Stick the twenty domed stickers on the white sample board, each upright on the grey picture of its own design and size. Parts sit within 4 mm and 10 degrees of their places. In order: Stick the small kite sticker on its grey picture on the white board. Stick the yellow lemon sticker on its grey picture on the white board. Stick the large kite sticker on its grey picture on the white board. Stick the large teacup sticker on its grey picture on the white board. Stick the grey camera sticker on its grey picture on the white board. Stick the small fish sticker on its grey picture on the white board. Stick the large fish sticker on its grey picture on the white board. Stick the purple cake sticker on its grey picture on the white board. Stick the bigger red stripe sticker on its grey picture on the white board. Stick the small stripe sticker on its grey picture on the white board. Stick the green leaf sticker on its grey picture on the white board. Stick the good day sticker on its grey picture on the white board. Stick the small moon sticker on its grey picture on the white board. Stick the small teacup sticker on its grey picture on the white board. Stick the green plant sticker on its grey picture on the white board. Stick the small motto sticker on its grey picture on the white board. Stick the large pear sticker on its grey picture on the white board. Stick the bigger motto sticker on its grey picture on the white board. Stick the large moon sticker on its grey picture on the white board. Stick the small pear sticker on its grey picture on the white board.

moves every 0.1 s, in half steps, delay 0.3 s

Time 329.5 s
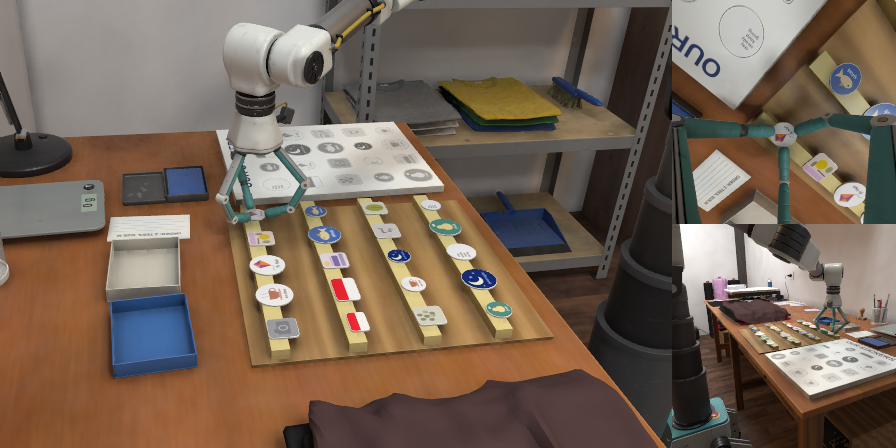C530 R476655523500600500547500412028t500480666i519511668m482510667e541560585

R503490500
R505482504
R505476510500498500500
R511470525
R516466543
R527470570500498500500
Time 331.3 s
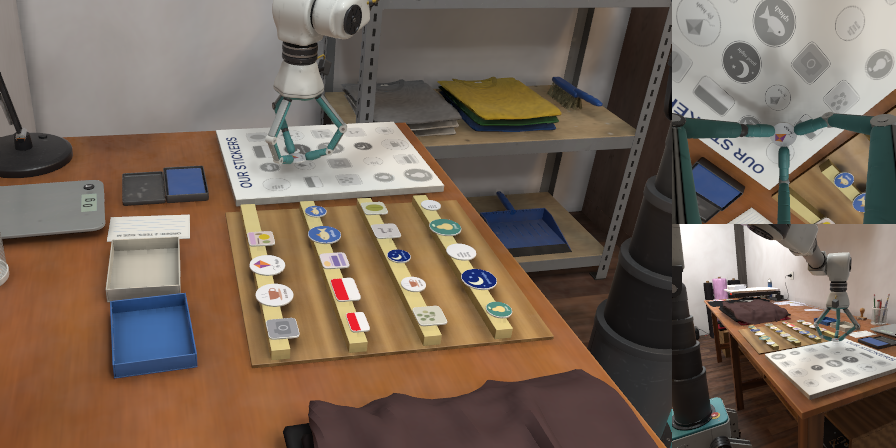C530 R491649567500600500549500413028t500480666i519511668m482510667e559549623

R506512505
R503504500
hold
hold
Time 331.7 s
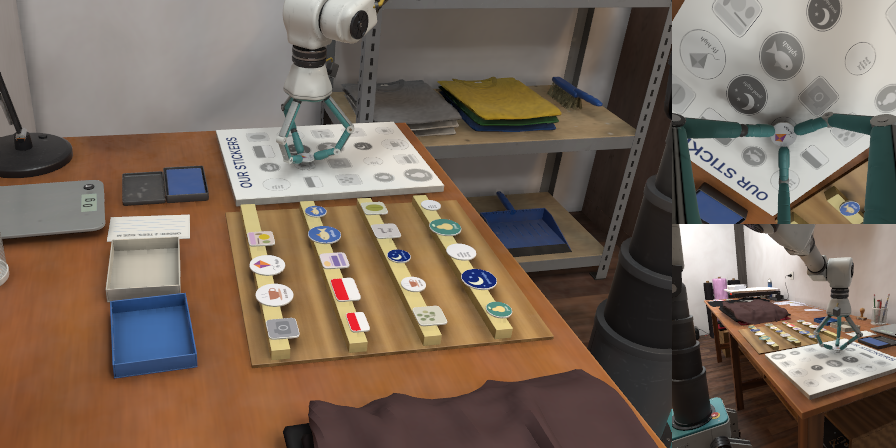C530 R494654575500600500550500413028t500480666i519511668m482510667e563547627

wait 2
R501504498
R500510497
R501514496
R501510498
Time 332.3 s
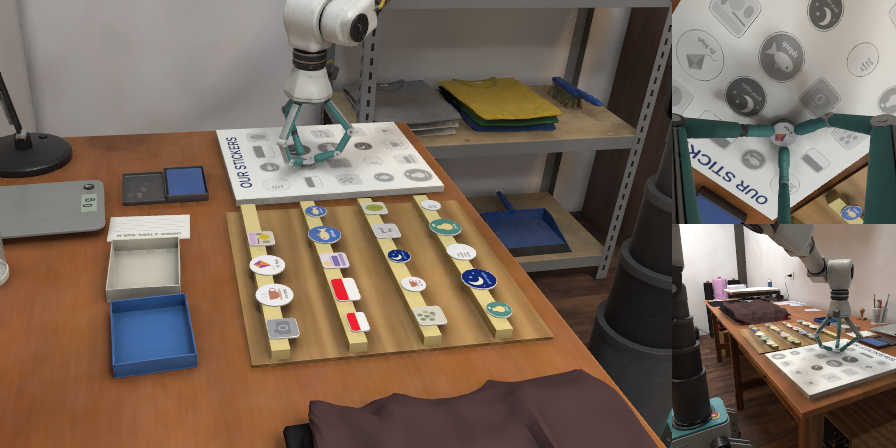C530 R494654575500600500550500413028t500480666i519511668m482510667e563548627

R501506498
hold
Ri490494495
Rt500508496i489494494m511494494
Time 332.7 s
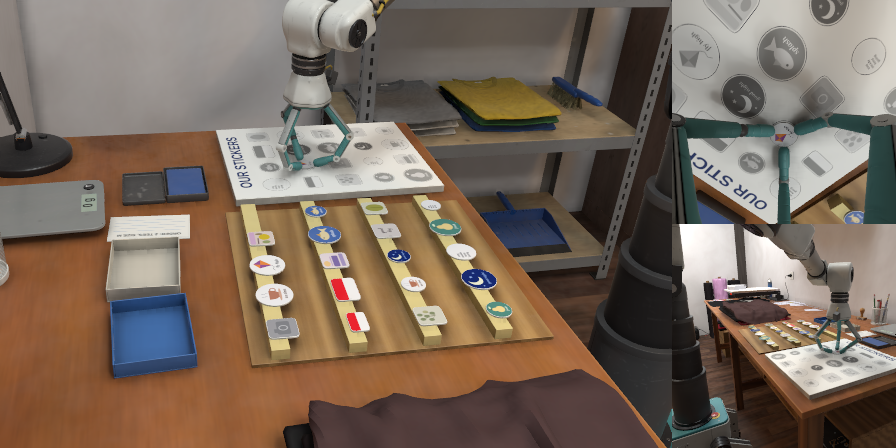C530 R494657575500600500550500413028t500480666i519511667m482510667e563549626

Ri487493493m512494493
Rt500509495m513493493
Rt500505498i493496497m507496497
Rt500500501i500500501m500500501
Rt500499500i501500500m499500500
R504500498t500498500i502501500m498501500
Rt500497500m497502500
Rt500496500i503502500m497502500
R503498500t500490501i506504500m493504500
Rt500489502
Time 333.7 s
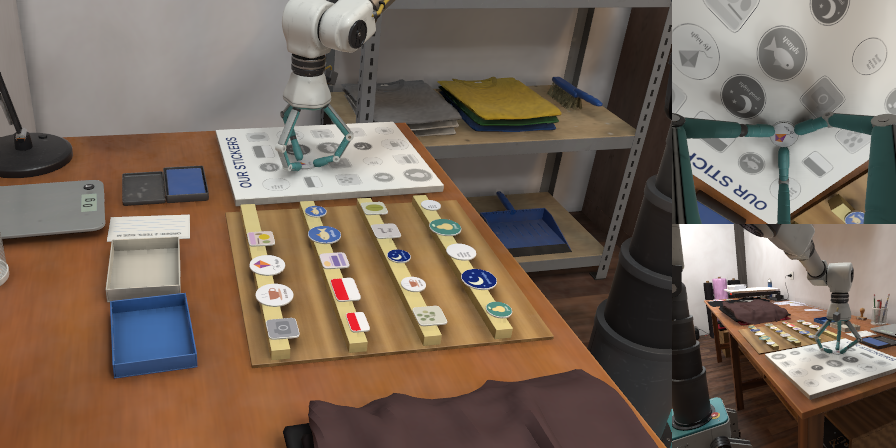C530 R494657575500600500550500413030t500480666i520511667m482510667e562549626

Rt500494501
Rt500498501
hold
hold
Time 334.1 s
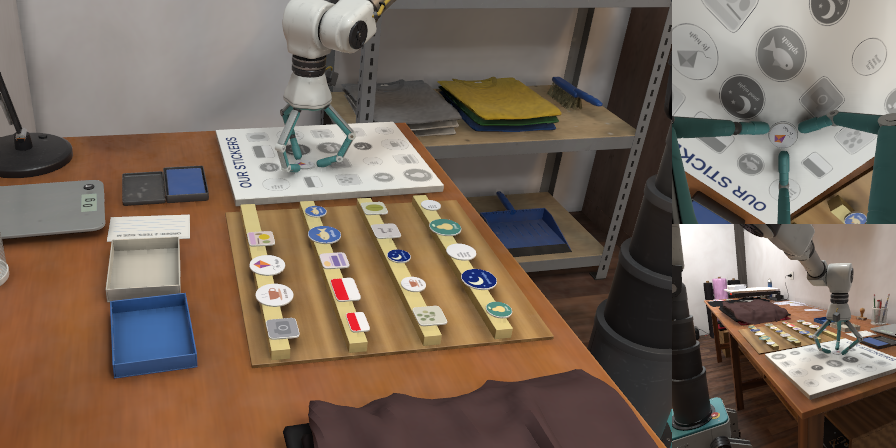C530 R494657575500600500550500413045t500471667i525514667m475514667e563549626

R501490498t500498501
R501482496
R499466486
R498454472t500501500
R493450447
R488454422500502500500
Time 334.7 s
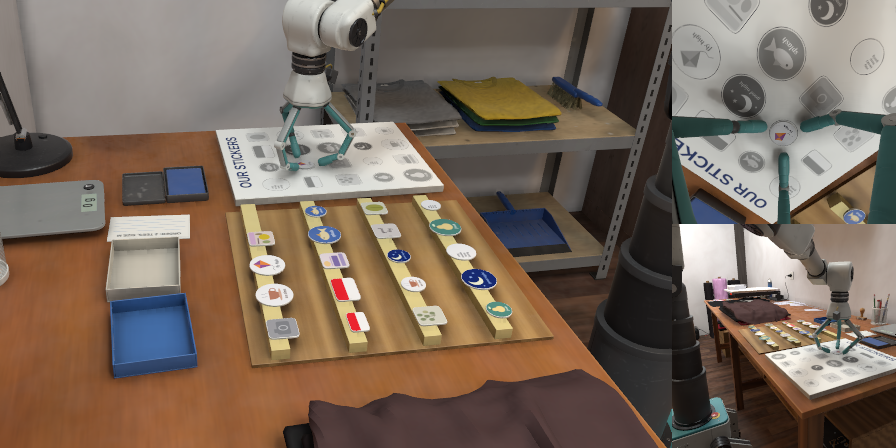C530 R494656575500600500550500413048t500469668i526515667m474515667e563549626

R481468398
R480482387
R480492381500502500500
R478494380
